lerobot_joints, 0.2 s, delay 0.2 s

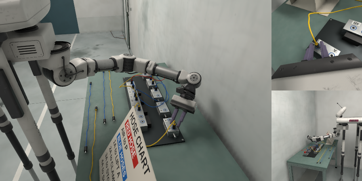R joints -33 78 91 77 51 92 95, 704 -174 71, -58 -50 -64, -65 76 0, 23. Torso joints 684. Base. Camera 401 -722 648, 18 82 -55, 97 -23 -2
{"j1.pos": -33.4, "j2.pos": 78.3, "j3.pos": 90.8, "j4.pos": 77.4, "j5.pos": 51.1, "j6.pos": 91.6, "j7.pos": 95.5, "grip.pos": 21, "t1.pos": 684.0, "forward.pos": 0.0, "left.pos": 0.0, "turn_left.pos": 0.0}

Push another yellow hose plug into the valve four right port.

{"j1.pos": -33.4, "j2.pos": 79.8, "j3.pos": 89.8, "j4.pos": 75.5, "j5.pos": 50.4, "j6.pos": 93.5, "j7.pos": 95.7, "grip.pos": 21, "t1.pos": 684.0, "forward.pos": -0.2, "left.pos": -0.1, "turn_left.pos": 0.0}
